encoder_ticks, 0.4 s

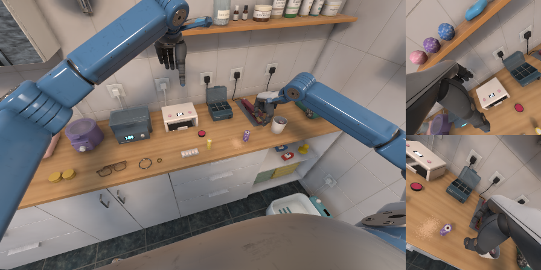R joints 19 69 -16 113 55 -68 29, 686 -502 141, 0 -1 -100, 100 0 0, 32, tips 21 29 176, 22 104 178, 9 62 105, -14 57 94, -31 55 84. L joints 86 6 -65 81 46 -99 62, 825 -119 374, 0 0 -100, -100 0 0, 136, tips 22 15 175, 30 -149 177, 6 -149 178, -18 -150 173, -40 -147 146. Torso joints 417. Camera 136 -27 692, 67 -19 -72, -28 -96 0
2269,2828,1860,3329,2669,1270,2380,32,21,29,176,22,104,178,9,62,105,-14,57,94,-31,55,84,3026,2122,1308,2973,2573,927,2754,136,22,15,175,30,-149,177,6,-149,178,-18,-150,173,-40,-147,146,417

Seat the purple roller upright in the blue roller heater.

2281,2772,1819,3370,2595,1236,2435,32,21,30,176,22,103,178,9,62,105,-14,57,94,-30,55,84,3025,2121,1308,2973,2572,927,2754,136,22,15,175,30,-149,177,6,-149,178,-18,-150,173,-40,-147,146,417
